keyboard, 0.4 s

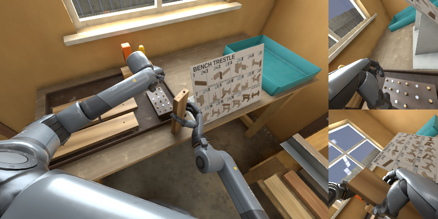R 64 495 366, -78 -2 62, 63 -1 78, 63, tips 17 7 124, 27 87 125, 6 87 124, -16 87 121. L -36 530 543, 0 100 0, -38 0 -93, 27, tips 17 -14 112, 26 -71 109, 6 -44 75, -13 -41 67. Base. Camera 1499, 0 80 60, 100 0 0

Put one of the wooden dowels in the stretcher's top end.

R> x15 L> a5 f15 w13 x19 thumb 0 -12 0 index 0 3 0
